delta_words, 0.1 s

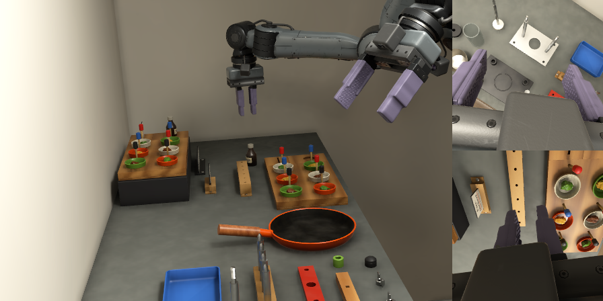R 24 471 1846, 0 100 1, 98 0 19, 23. L 186 253 976, -63 71 -32, -44 0 90, 94. Base. Camera 673, -2 30 95, 100 7 0

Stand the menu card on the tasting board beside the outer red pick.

R left 7 up 1 away 12 tipnear 1 cw 7 L right 0 B500500500
